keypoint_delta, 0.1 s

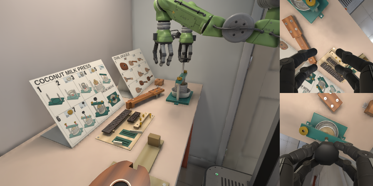R 259 192 934, 0 100 0, 1 0 100, 28, tips 19 -22 146, 18 22 146, -18 23 146, -18 -21 146. L 108 170 770, 0 100 0, 32 0 -95, 36, tips 19 26 147, 18 -26 147, -18 -26 146, -18 26 146. Base. Camera 440, 0 40 92, 100 1 0

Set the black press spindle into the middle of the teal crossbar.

R500505500500499515499499486t499518492i502471487m502473490r502527488 L500500500501500496498500504t500500500i500500500m500500500r500500500 B500500500
